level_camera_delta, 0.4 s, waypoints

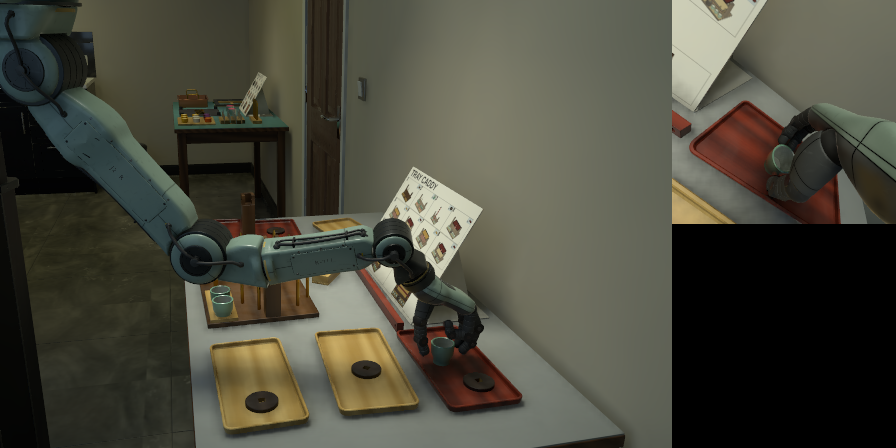R 222 604 1115, 0 100 0, 96 0 27, 57, tips 19 18 148, 31 95 150, 8 95 150, -13 48 79. Base. Camera 648, 1 31 95, 100 -2 0

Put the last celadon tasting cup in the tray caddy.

R500499500499500500489t500507500i500493500m500492500r500500500 B501500500
